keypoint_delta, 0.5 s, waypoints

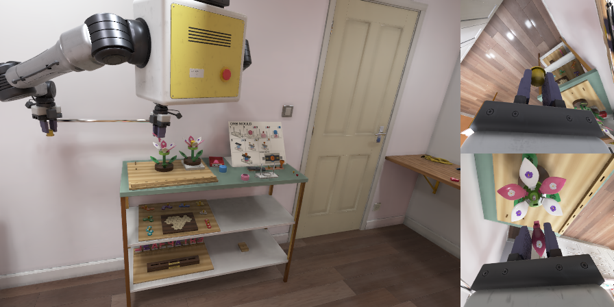R -320 353 1255, -5 100 -6, 75 0 -66, 25. L -769 335 1137, 0 100 0, 51 0 86, 22. Base. Camera 1280, 3 32 95, 100 -8 0

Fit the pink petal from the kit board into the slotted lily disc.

R502501505502500495495499500 L500500500489500481512500519 B500500500
